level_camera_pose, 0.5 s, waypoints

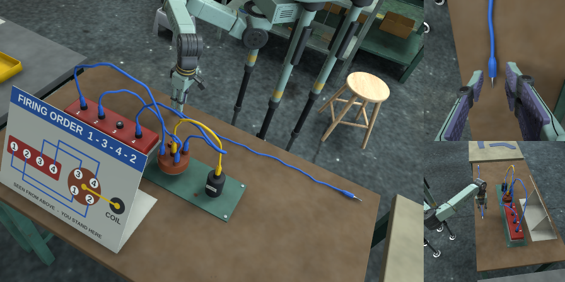R -8 814 863, -6 100 3, -48 -1 -88, 32. Base. Camera 1742, 10 76 64, 99 -13 0
R498704466494600503452499412032 B500500500

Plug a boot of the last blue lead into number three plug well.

R498716466494600503453499412032
